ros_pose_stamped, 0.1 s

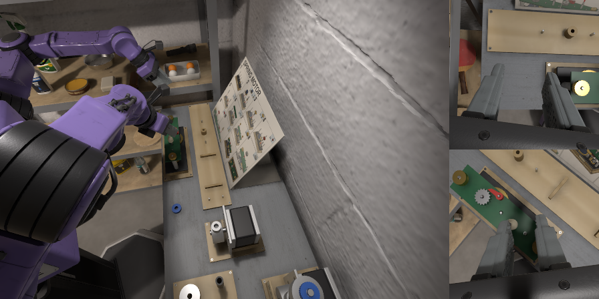R 444 94 204, 41 26 -88, 53 -85 -1, 28. L 523 344 187, 45 -22 -86, -44 -90 0, 45. Base. Camera 374 -417 721, 29 54 -79, 87 -49 -2
right_pose: {position: {x: 0.4436, y: 0.0935, z: 0.2036}, orientation: {x: -0.931, y: -0.265, z: -0.239, w: 0.071}}
right_gripper: {position: 0.0279}
left_pose: {position: {x: 0.5232, y: 0.3444, z: 0.1873}, orientation: {x: 0.941, y: -0.218, z: 0.254, w: 0.059}}
left_gripper: {position: 0.0449}
base: {forward: 0.0000, left: 0.0000, turn_left: 0.000}

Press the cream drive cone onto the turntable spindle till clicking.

right_pose: {position: {x: 0.4454, y: 0.0331, z: 0.2264}, orientation: {x: -0.952, y: -0.179, z: -0.245, w: 0.049}}
right_gripper: {position: 0.0319}
left_pose: {position: {x: 0.5233, y: 0.3439, z: 0.1874}, orientation: {x: 0.941, y: -0.218, z: 0.254, w: 0.059}}
